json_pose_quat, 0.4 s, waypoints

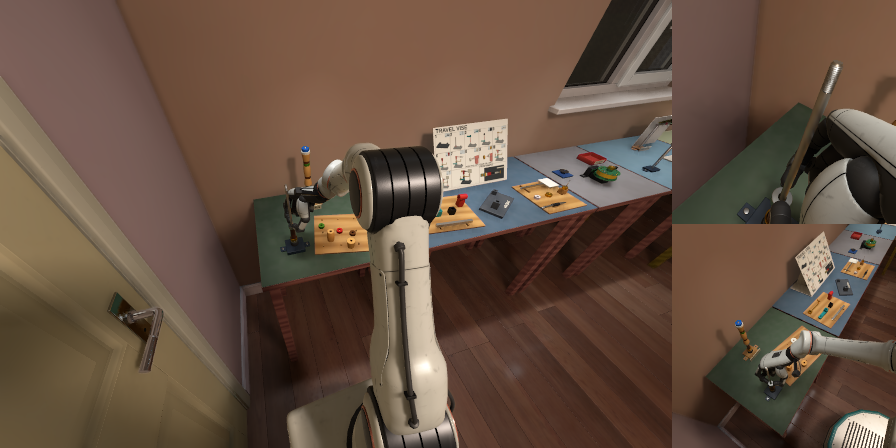R 710 49 112, -8 36 -93, 98 21 -1, 7, tips 24 46 155, 25 86 157, 9 63 90, -14 61 80, -31 59 72. Camera 21 128 738, 70 -25 -67, -34 -94 0
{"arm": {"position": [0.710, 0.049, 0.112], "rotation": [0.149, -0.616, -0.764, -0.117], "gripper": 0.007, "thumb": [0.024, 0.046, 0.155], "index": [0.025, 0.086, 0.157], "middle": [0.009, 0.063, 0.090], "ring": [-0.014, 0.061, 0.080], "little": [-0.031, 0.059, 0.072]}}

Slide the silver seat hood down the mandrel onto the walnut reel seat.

{"arm": {"position": [0.712, 0.039, 0.112], "rotation": [0.148, -0.616, -0.765, -0.116], "gripper": 0.013, "thumb": [0.025, 0.040, 0.155], "index": [0.025, 0.091, 0.157], "middle": [0.009, 0.063, 0.093], "ring": [-0.014, 0.060, 0.081], "little": [-0.030, 0.058, 0.074]}}
